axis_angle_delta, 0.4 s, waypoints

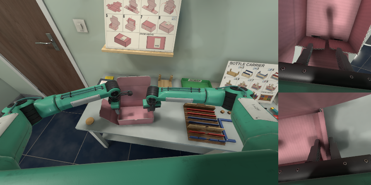R 515 -115 776, 10 -4 -99, 0 -100 4, 21. L 521 109 811, 2 0 -100, -100 3 -2, 57. Base. Head -4 50. Camera 127 -5 1439, 64 -4 -77, -7 -100 0

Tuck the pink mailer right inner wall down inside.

right position: 0.2 -0.4 -3.3; rotation: 0.16 -0.99 0.01 13.9; gripper: 1.6
left position: 0.0 0.0 -0.8; rotation: 0.28 0.96 0.03 0.7; gripper: 5.7
base: 0.0 0.0 0.0
